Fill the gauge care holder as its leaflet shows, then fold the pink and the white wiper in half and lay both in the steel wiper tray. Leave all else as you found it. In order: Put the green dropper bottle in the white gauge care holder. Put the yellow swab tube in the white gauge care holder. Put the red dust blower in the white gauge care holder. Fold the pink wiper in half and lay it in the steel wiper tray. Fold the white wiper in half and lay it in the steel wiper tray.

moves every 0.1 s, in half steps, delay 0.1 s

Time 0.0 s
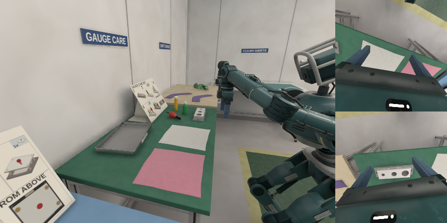C520 R598576549499600500484500401110e661555571 L574579455501600500485500401110e599548388

hold
R500496500 L500496500
R500484500e500484500 L500484500e500484500
R500470500e500468500 L500468500e500468500
R500456500e500456500 L500454500e500456500
R500448500e497452499 L500448500e501452502
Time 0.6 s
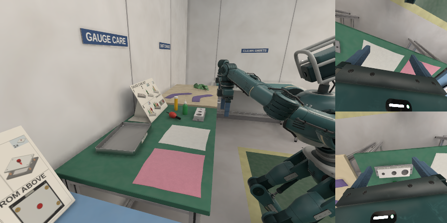C520 R598573549499600500484500401110e661551571 L574575455501600500485500401110e599545388

R500444500e497450497 L500446500e501450502
R500450500e499454498 L500450500e501452502
R500456500e500456500 L500456500e500456500
R500458500e500456500 L500458500e500456500
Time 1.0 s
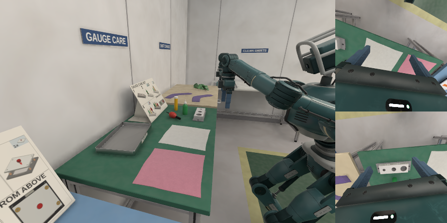C520 R598562549499600500484500401110e661542570 L574564455501600500485500401110e599535389

R500456500e500456500 L500458500e500456500
R500458500e500458500 L500458500e500456500
R500458500e500458500 L500458500e500458500
R500462500e500460500 L500462500e499460498
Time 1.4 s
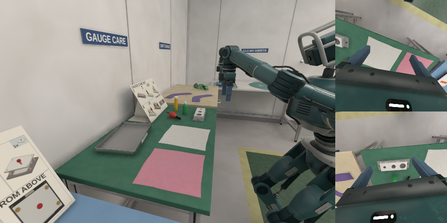C520 R598553549499600500484500401110e661532570 L574555455501600500485500401110e599526389

R500470500e503462503 L500470500e497464497
R500484500e501476502 L500486500
L500496500
hold
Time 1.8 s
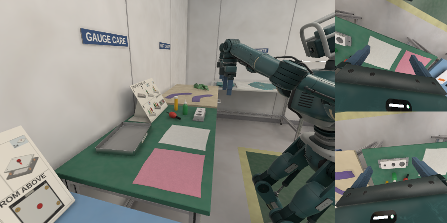C520 R598547549499600500484500401110e661525571 L574549455501600500484500401110e599519388

hold
hold
hold
B504498500
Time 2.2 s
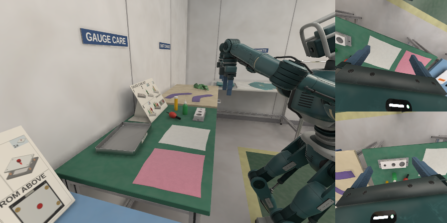C520 R598547549499600500484500401110e661525571 L574549455501600500485500401110e599519388

B513494500
R498502501 B524488501
B535482501
B544477501
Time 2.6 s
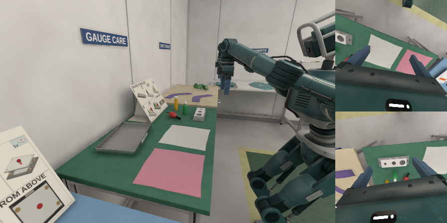C520 R594546552499600500485500401110e657525574 L570549458500600500485500401110e594519391

B552474501
B557472501
B559470501
B561469502
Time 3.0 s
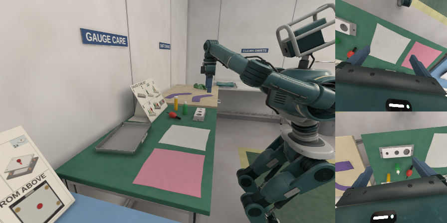C520 R574547565499600500485500401110e638525587 L551549471501600500485500401110e576519404

B559470502
B555473501
B550475501
B542479501
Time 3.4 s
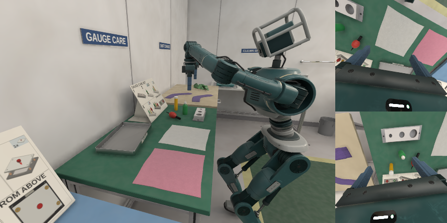C520 R551547581500600500485500401110e615525603 L528549487501600500485500401110e554519420

B533483501
B523488500
B512494500
hold
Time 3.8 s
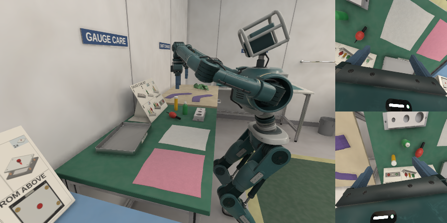C520 R537547590500600500485500401110e601525612 L515549496501600499486500401110e540519429

hold
hold
hold
hold
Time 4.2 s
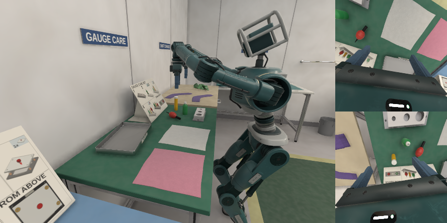C520 R537547590499600500485500401110e600525613 L514549496501600500486500401110e540519430

hold
L501500497500498500460
L503504484500490500460e504492478
L508510466500482500460e508484458
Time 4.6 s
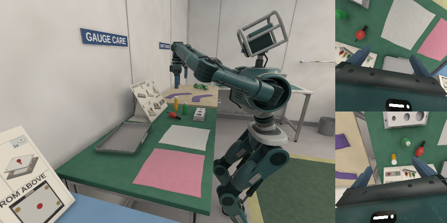C520 R537547591499600500485500401110e600525613 L514549496501600500486500401108e539519430

L513514448500472500460e514478437
L514518439500466500460e515486428
L516520432502462499460e514496424
L516522432502460499500
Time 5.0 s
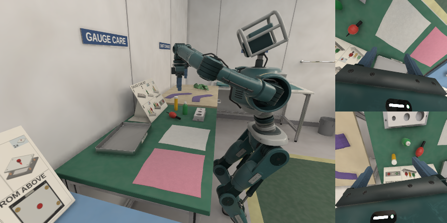C520 R537547591499600500485500401110e600525613 L516552487500600499504499400072e542516418

L516520432499460498500
L516520430499462498500
L516520430500462500500
R499502498500502500464 L516520430500460500500
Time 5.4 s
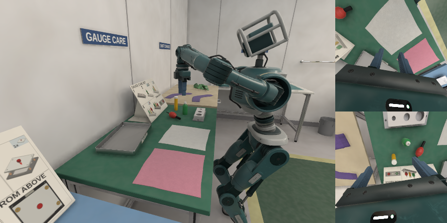C520 R537547591499600500485500401110e600525613 L520556472501600500532500405041e545518403

R498520486501508502500 L516520432499460498500
R498542473502516506500e512502505 L516520432499462498500
R496562459505526509500e513506507 L516522430500462500500e538512440
R495574449505532511500e506510505 L516520430500462500500
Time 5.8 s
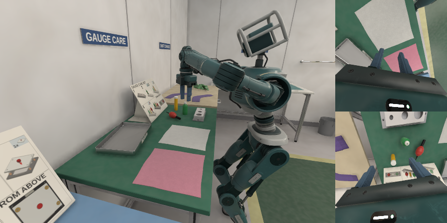C520 R536551588498600501480500402090e601526613 L523560458501600500558500418041e551521389

R493582444503536510500 L516518432500462500500
R493586445503536510500 L516520432499460498500
R495584445504536511500 L516520432499460498500
R496576447504534511500 L516520432500462500500
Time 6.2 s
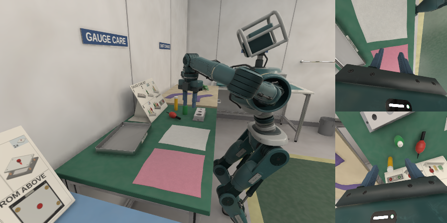C520 R535568577492599506456501410074e601529614 L526565443500600500579500438041e560525377

R497564457503528510500 L516522432500462500500
R497548470502520506500 L516522432500462500500
R499526484501510504500 L515520433499462498500
R500508494 L515518434497464499500
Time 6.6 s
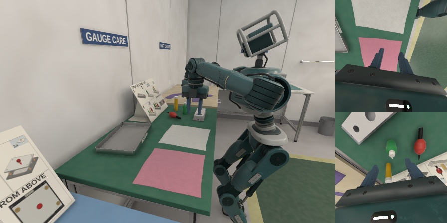C520 R534581568487599510439500421074e596532613 L530569429500600501593500462041e570530367

L512516446498470501500
L509512462500478500500
L504506480500488500500
L502502493
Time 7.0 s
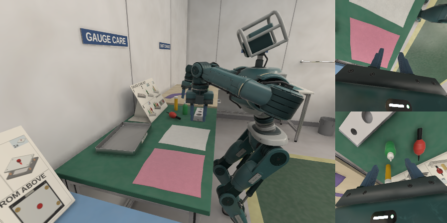C520 R534583567486598511438500422074e596532613 L532572417500600500599500484041e579535361

hold
hold
R500522500500502500500
R498546501
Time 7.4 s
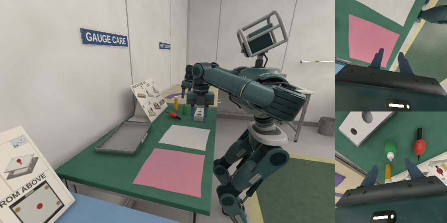C520 R534583567486598511438500422074e596532613 L532573417500600500599500485041e580536360

R499570503
R497578503
R495574504e496518501
R495566504
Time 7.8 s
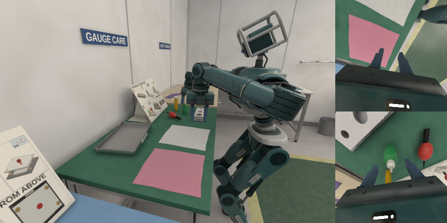C520 R533597568486598511437500422074e595537613 L532572417500600500599500485041e580536360

R495550504
R497538503
R497520503
hold
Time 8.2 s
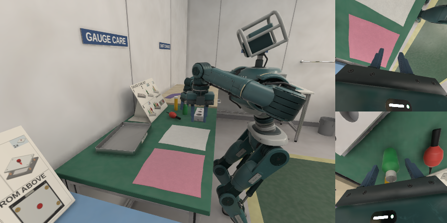C520 R532607568486598511437500422074e594540613 L532572417500600500599500485041e580536360

R500500500
R502500499500500500460
R500500500500500500460
R500500500500500500460
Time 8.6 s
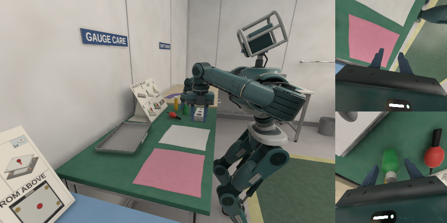C520 R532607568486598511437500422067e594540613 L532572417500600500599500485041e580536360

R500500500500500500460
R500500500500500500460
R500500500500500500460
R500500500500500500490
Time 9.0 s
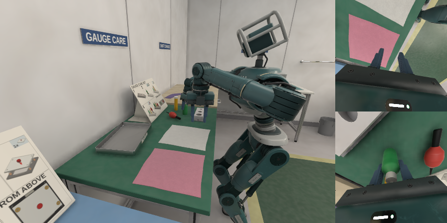C520 R532607568486598511437500422041e594540613 L532572417500600500599500485041e580536360

R500500500500500500490
R500500500500500500490
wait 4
R502476499500502500500
R505452496500504500500
R514430485500506500500
R526426471500510500500
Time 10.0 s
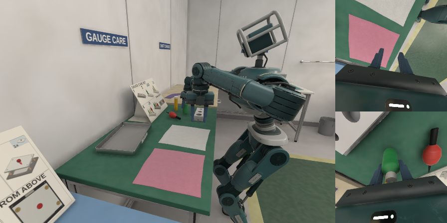C520 R532604568486598511436500423041e595539613 L532573417500600500599500485041e580536360

R544436453500514500500
R557454440500516500500
R566472431499518498500e481474485
R566486431499518498500
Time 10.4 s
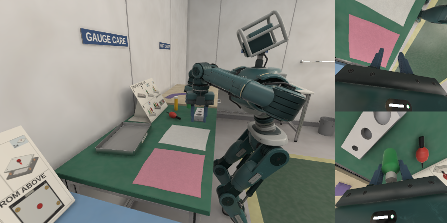C520 R541590559487598512429499429041e594534612 L532572417500600500599500485041e580536360

R562500437500516500500
R552512446500514500500
R535526464499512498500
R519532479497508499500
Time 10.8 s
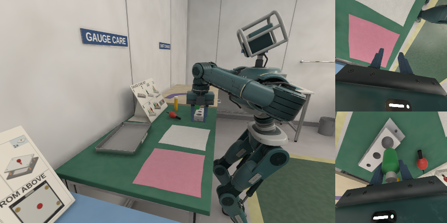C520 R554589546488598514421500438041e588531608 L532572417500600500599500485041e580536360

R510524491
hold
hold
hold
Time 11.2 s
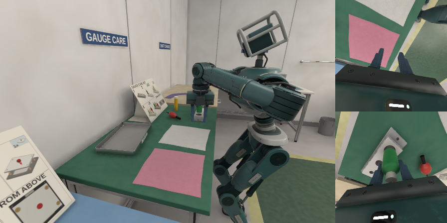C520 R556594543489599513419499441041e586533607 L532572417500600500599500485041e580536360

hold
R500502500
R500506500503500501500
R501510502
R501512502502500499500
